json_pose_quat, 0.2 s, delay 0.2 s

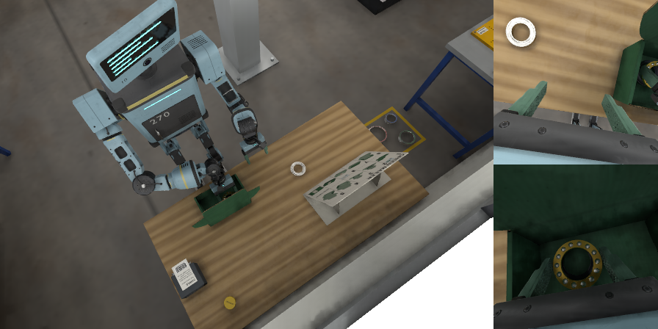R 488 30 50, 61 -1 -79, -3 -100 0, 78. L 406 253 145, 36 0 -93, -3 -100 -1, 92. Base. Camera 899 -9 1435, -35 14 -93, 53 84 -7
{"right": {"position": [0.488, 0.030, 0.050], "rotation": [0.002, 0.947, -0.014, 0.322], "gripper": 0.078}, "left": {"position": [0.406, 0.253, 0.145], "rotation": [0.001, -0.983, 0.016, -0.181], "gripper": 0.092}, "base": [0.000, 0.000, 0.000]}

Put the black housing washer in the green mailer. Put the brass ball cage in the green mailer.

{"right": {"position": [0.493, 0.030, 0.028], "rotation": [0.001, 0.947, -0.013, 0.322], "gripper": 0.067}}
